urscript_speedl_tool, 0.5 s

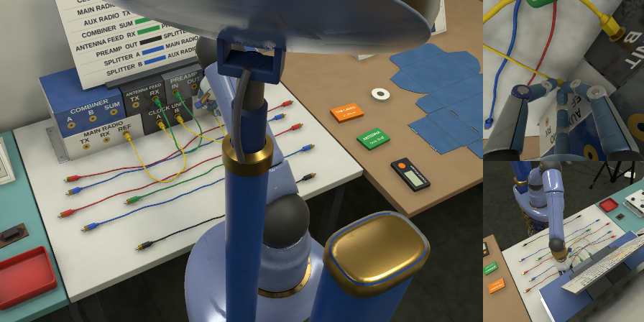R -69 974 1132, -14 96 26, -47 -30 83, 5, tips 0 -20 148, 7 0 143, -4 0 142. Base. Camera 1024, 1 73 68, 100 -2 0

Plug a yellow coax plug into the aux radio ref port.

speedl(in_tool([0.001, 0.013, -0.015, -0.20, 0.00, 0.00]), a=5)
rq_move(255)
set_thumb([0.000, 0.000, 0.000])
set_index([0.000, 0.000, 0.000])
set_middle([0.000, 0.000, 0.000])
set_base([0.000, 0.000, 0.000])
